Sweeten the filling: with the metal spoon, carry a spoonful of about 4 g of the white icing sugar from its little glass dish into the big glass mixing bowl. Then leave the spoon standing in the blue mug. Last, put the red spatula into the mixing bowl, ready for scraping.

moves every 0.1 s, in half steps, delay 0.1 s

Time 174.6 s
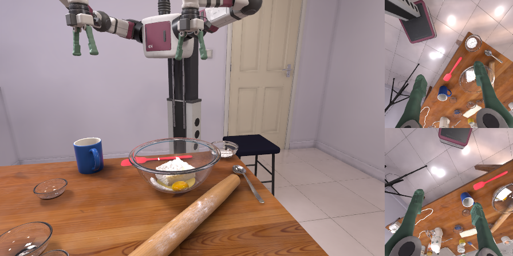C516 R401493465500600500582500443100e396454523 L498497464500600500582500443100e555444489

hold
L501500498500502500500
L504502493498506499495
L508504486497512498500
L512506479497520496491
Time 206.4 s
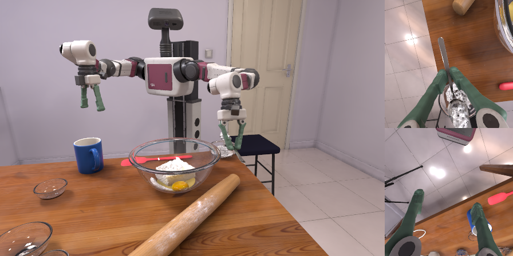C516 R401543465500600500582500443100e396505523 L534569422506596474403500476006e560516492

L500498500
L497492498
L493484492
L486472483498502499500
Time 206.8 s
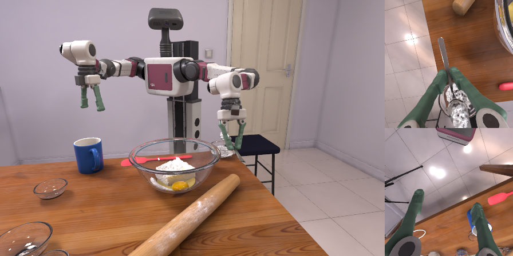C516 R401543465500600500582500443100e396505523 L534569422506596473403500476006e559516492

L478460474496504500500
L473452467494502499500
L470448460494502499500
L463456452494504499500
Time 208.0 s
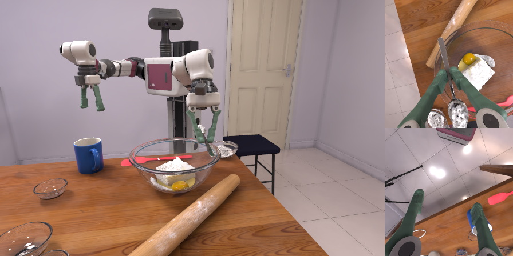C516 R401543465500600500582500443100e396505523 L507551389506593464401499483006e510525465

L459480445471502495500
L464478450466500495500
L467476456463500496500
L473476467462500495500
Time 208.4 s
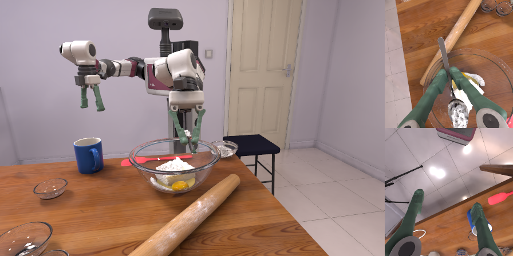C516 R401543465500600500582500443100e396505523 L497547377509584447401500484006e498522463

L479478479464500494500
L485480494464500494500
L491480504463500496500
L495482513463500496500
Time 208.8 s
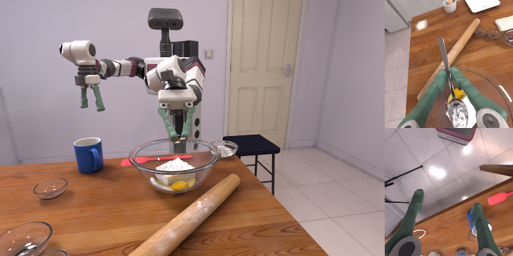C516 R401543465500600500582500443100e396505523 L492542372512566426401500484006e498532466

L497482517464500494500
L496482516464500494500
L495482518464500494500
L497480519464500494500
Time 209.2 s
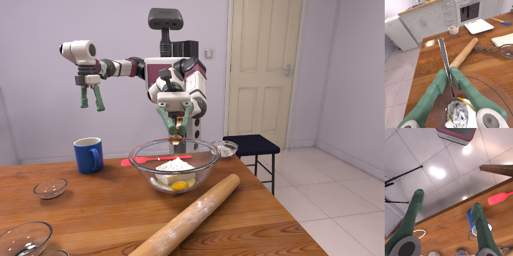C516 R401543465500600500582500443100e396505523 L491538375514542410401500484006e503545473

L496480520463500496500
L496482523465500497500
L497482526464500494500
L496480528464500494500
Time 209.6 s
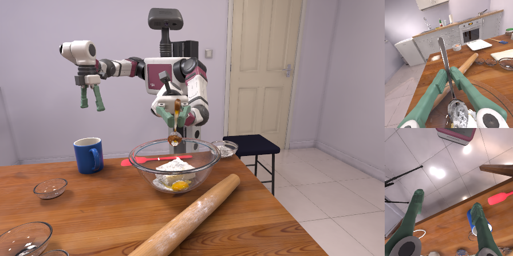C516 R401543465500600500582500443100e396505523 L490534380515516402401499484006e506554480

L495480529464500494500
L497480530464500494500
L496480532464500494500
L496480532464500494500
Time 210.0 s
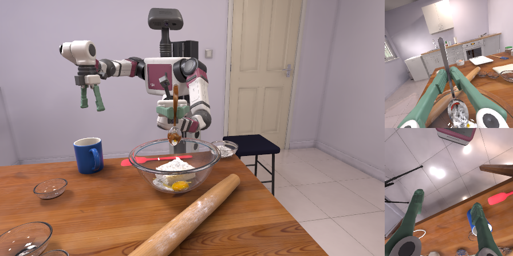C516 R401543465500600500582500443100e396505523 L489530386516489402401499484006e510561486

L496480532464500494500
L496478532463500493500
L495478534464500494500
L496478532466500495500
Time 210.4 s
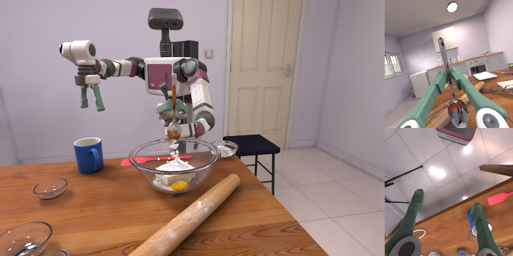C516 R401543465500600500582500443100e396505523 L488526393515462409401500484006e514563490

L498478529468500496500
L497482521475500495500
L497490514483500497500
L498494508
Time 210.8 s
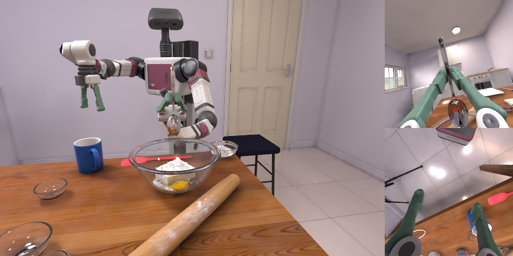C516 R401543465500600500582500443100e396505523 L487522400513442420401500485006e516563490

L500496504
hold
L500498500498500499500
hold
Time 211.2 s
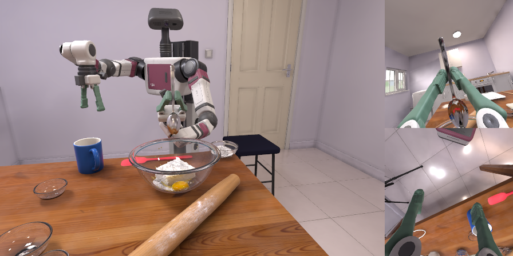C516 R401543465500600500582500443100e396505523 L487521401512439422401499485006e516563490

hold
hold
hold
hold
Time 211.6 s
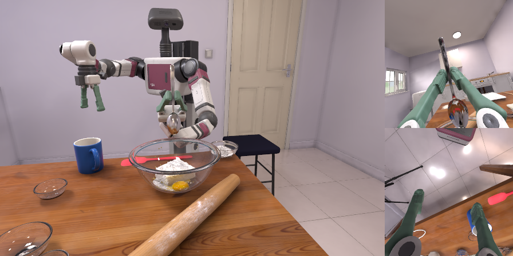C516 R401543465500600500582500443100e396505523 L487521401512439422401500485006e516563490

hold
hold
hold
hold
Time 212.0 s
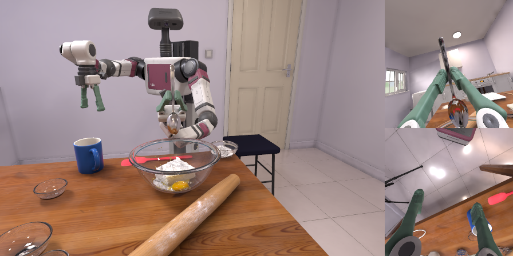C516 R401543465500600500582500443100e396505523 L487521401512439422401500485006e516563490

hold
hold
hold
hold
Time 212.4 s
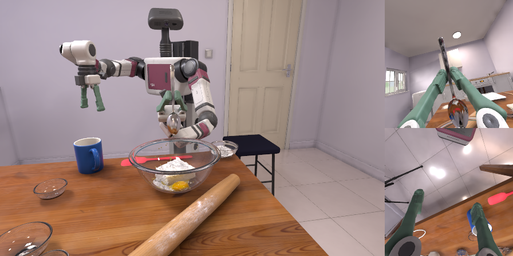C516 R401543465500600500582500443100e396505523 L487521401512439422401500485006e516563490

hold
hold
hold
hold
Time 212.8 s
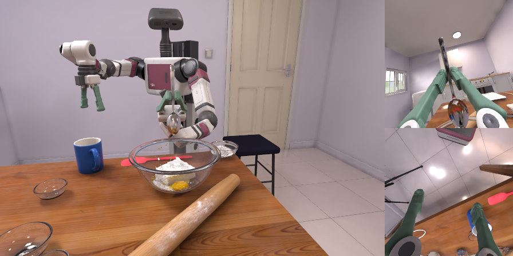C516 R401543465500600500582500443100e396505523 L487521401512439422401500485006e516563490

hold
hold
hold
hold
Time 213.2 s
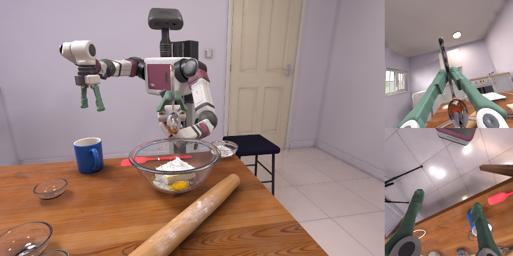C516 R401543465500600500582500443100e396505523 L487521401512439422401500485006e516563490

L493500501504502500500
L482500499509504500500
L468500496512508502500
L455498495517512503500
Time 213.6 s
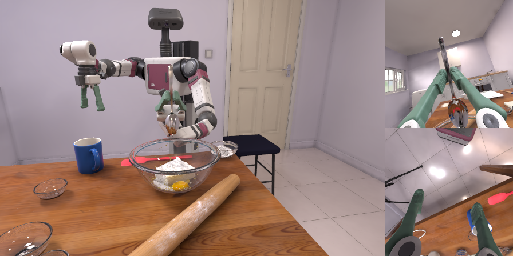C516 R401543465500600500582500443100e396505523 L485521400511441420401500486006e515563490

L441500495524516502500
L429502495528518499500
L419502498524520497500
L410504501523522497500
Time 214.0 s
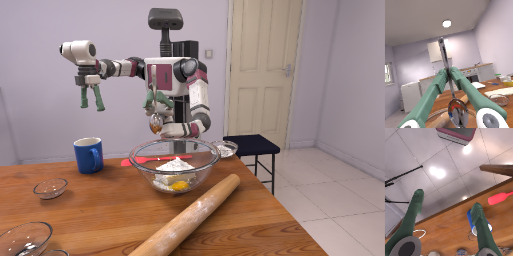C516 R401543465500600500582500443100e396505523 L472521399502456410400500497006e507565491

L405506502523524497500
L400508506521526496500
L398508507521526496500
L398510507521526496500
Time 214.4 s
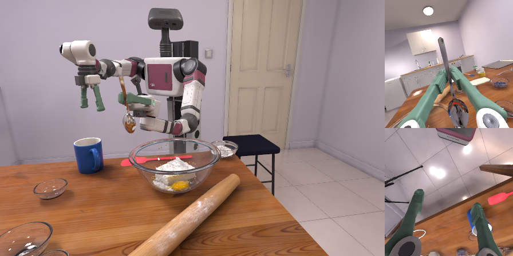C516 R401543465500600500582500443100e396505523 L451522399485472405401501516006e492566493

L399512508521526496500
L401514509519524495500
L410522510516520495500
L421530511514516496500
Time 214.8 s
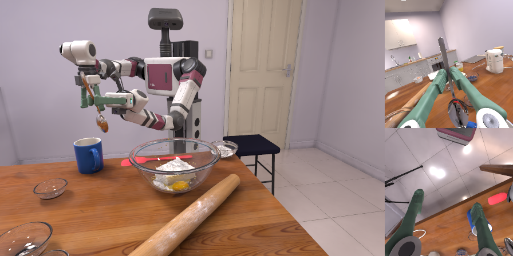C516 R401543465500600500582500443100e396505523 L428525401466487407406501534006e477562495

L441542511511510497500
L460552510509504496500
L482558508506502497500
L494562506
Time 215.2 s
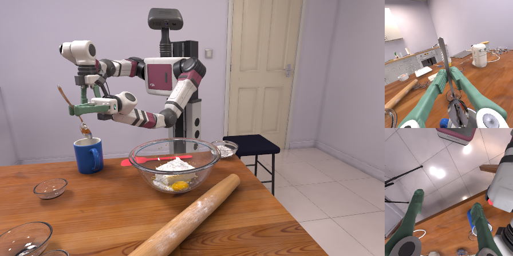C516 R401543465500600500582500443100e396505523 L414534404459496409409500542006e470561497

L500560504504500497500
L503556504506500497500
L503548506
L502538505503502499500
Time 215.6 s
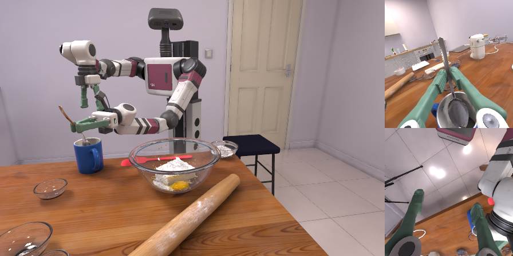C516 R401543465500600500582500443100e396505523 L414547405459500409409500541006e472564500

L503528504503502499500
L503520504503500499500
L501512503
L502506501
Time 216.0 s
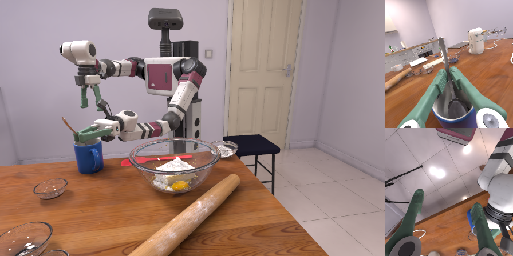C516 R401543465500600500582500443100e396505523 L414554406458502409409500542006e474565501

hold
hold
hold
hold
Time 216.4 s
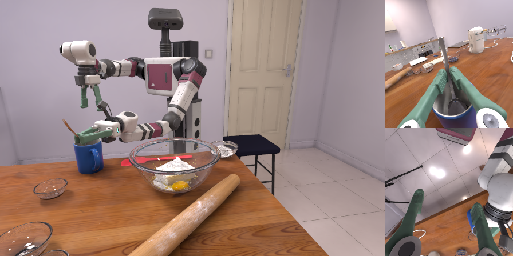C516 R401543465500600500582500443100e396505523 L415555406458502409409499542006e474566501

hold
hold
hold
hold
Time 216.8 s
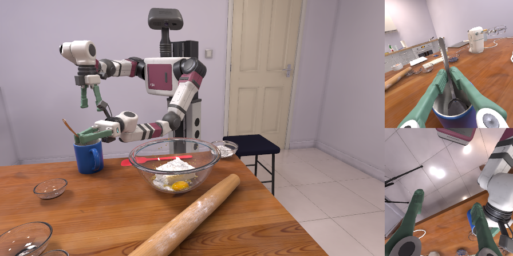C516 R401543465500600500582500443100e396505523 L415554406458502409409500542006e474566501

hold
hold
L499500502500500500523
hold
